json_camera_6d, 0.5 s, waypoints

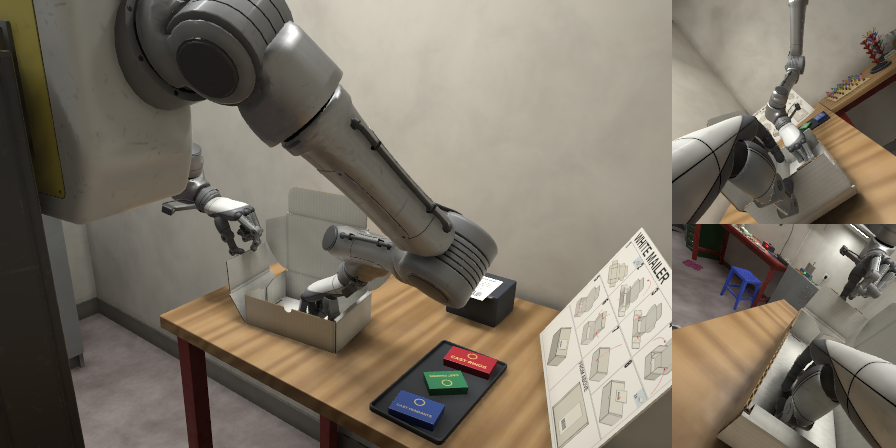R -35 233 1164, -3 94 35, -87 -20 46, 5, tips 17 35 118, 20 62 120, 7 49 67, -11 47 60. L -198 64 1229, 40 91 8, -76 29 58, 13, tips 16 -31 122, 18 -73 123, 7 -47 80, -11 -44 70. Base. Camera 618, 1 -94 -34
{"right": {"position": [-0.035, 0.233, 1.164], "rotation": [-0.497, 0.286, -0.819, -0.867, -0.198, 0.456], "gripper": 0.005, "thumb": [0.017, 0.035, 0.118], "index": [0.020, 0.062, 0.120], "middle": [0.007, 0.049, 0.067], "ring": [-0.011, 0.047, 0.060]}, "left": {"position": [-0.198, 0.064, 1.229], "rotation": [-0.507, 0.296, -0.810, -0.762, 0.285, 0.582], "gripper": 0.013, "thumb": [0.016, -0.031, 0.122], "index": [0.018, -0.073, 0.123], "middle": [0.007, -0.047, 0.080], "ring": [-0.011, -0.044, 0.070]}, "base": [0.000, 0.000, 0.000]}

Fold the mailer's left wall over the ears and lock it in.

{"right": {"position": [-0.036, 0.245, 1.168], "rotation": [-0.496, 0.283, -0.821, -0.867, -0.207, 0.452], "gripper": 0.003, "thumb": [0.016, 0.037, 0.120], "index": [0.019, 0.063, 0.122], "middle": [0.007, 0.048, 0.068], "ring": [-0.011, 0.046, 0.061]}, "left": {"position": [-0.252, 0.113, 1.283], "rotation": [-0.510, 0.289, -0.810, -0.686, 0.431, 0.586], "gripper": 0.015, "thumb": [0.016, -0.029, 0.122], "index": [0.017, -0.073, 0.124], "middle": [0.007, -0.047, 0.081], "ring": [-0.011, -0.043, 0.071]}, "base": [0.000, 0.000, 0.001]}
